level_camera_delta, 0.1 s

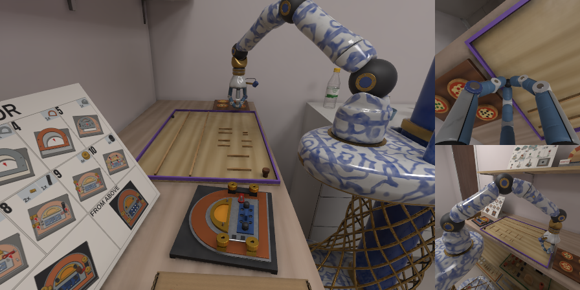R 101 298 1105, 0 100 0, -89 0 -46, 9, tips 0 -12 146, 11 7 146, -11 6 146. Base. Camera 348, 0 42 91, 100 -1 0

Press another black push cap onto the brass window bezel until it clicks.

R497485466500500500491t500505497i494496496m506497497 B500500500
